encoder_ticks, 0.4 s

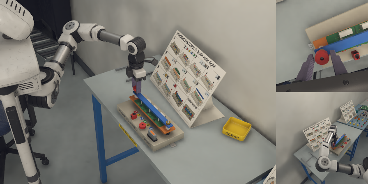R joints -55 111 76 113 65 94 -62, 660 -42 119, 0 0 -100, 2 -100 0, 38. Torso joints 536. Base. Camera 178 -1259 1097, 30 74 -61, 93 -37 0
1418,3308,2913,3331,2791,3118,1341,38,536,0,0,2048

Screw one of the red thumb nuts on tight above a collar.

1415,3313,2914,3332,2788,3113,687,38,535,0,0,2048
